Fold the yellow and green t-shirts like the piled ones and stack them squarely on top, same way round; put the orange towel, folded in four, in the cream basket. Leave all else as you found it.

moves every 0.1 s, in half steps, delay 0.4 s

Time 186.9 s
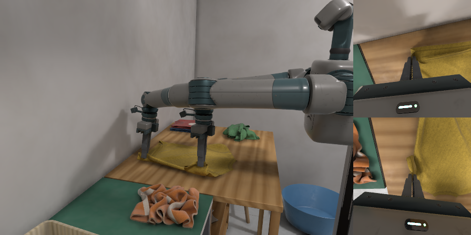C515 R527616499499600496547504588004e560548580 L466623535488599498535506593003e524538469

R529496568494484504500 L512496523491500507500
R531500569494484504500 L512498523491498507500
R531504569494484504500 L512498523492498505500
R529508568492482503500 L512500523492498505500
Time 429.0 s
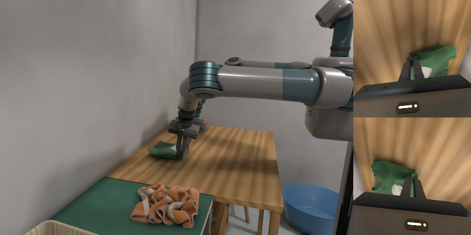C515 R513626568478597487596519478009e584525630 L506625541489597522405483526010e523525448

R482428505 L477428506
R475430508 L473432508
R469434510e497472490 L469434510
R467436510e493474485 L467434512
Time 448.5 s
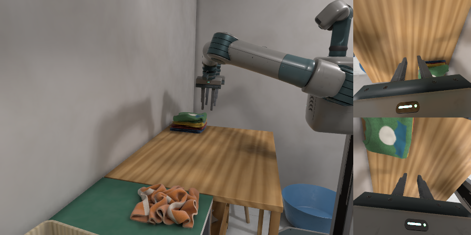C515 R551581626490598482597506478036e636508677 L543581598501598520402497520036e545501503

B487558499
B488552499
B489545500
B491537500
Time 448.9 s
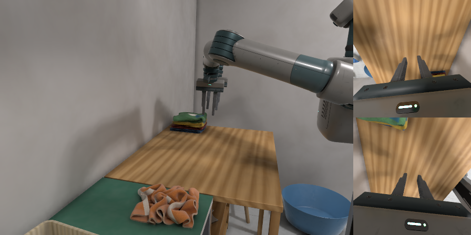C515 R549581597490598482597506478036e634508648 L541581569501598521402497520036e542501474

B493529499
B496519499
B498509500
hold
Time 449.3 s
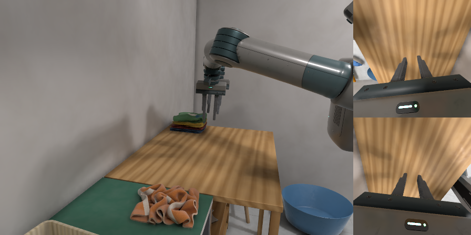C515 R548581576490598482597506478036e632508625 L540581548501598521402497521036e540501452

hold
hold
hold
hold
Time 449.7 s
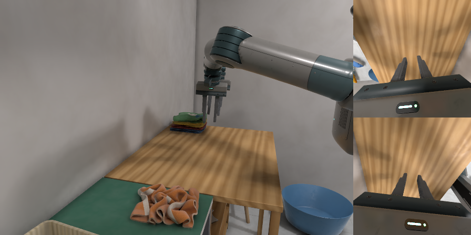C515 R547581569490598483597506478036e632508616 L539581540501598521402497521036e539501443

hold
hold
hold
hold
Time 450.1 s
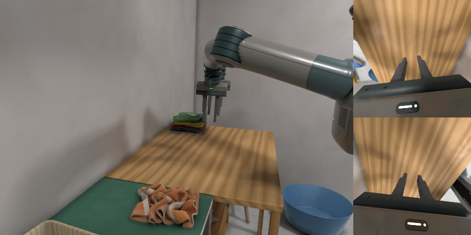C515 R547581569489598482597506478036e632508616 L539581541501598520402497521036e540501443

hold
R501500484500504500500 L489500483500506502503
R500502468500510498500 L474504470498514502500
R498508446500516498500 L454508448496526504500
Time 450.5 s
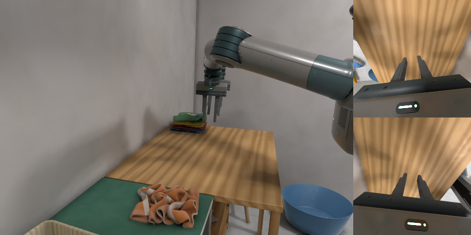C515 R547581569490598482597506478036e632508616 L539581541501598520402497521036e540501443

R497510430500522496500 L439512431494534504500
R496514417500526496500 L428514418494538506500
R495516409500528496500 L424516416494540506500
R493516407498528498500e444486466 L424516416494542506500
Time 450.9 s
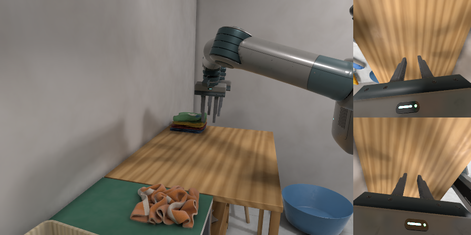C515 R547581567489598482597506475036e631508616 L537581539501598520403496525039e539501441

R493518405498528498500 L424516416492542505500
R491518403498528498500 L426518416492544505500
R490518401498528496500 L428518418492542503500
R486518399498528496500 L428520418494542504500
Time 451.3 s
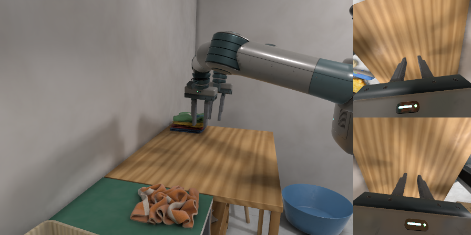C515 R546584554489598484592504462036e625506613 L525584527502599516411495545039e535505433

R482520396498530496500e422490438 L430522416494542504500e487526463
R480522394498530496500 L430524418494544504500e490522467
R478522392498532496500 L432522419494542502500
R476524392498532496500 L436524421494542502500
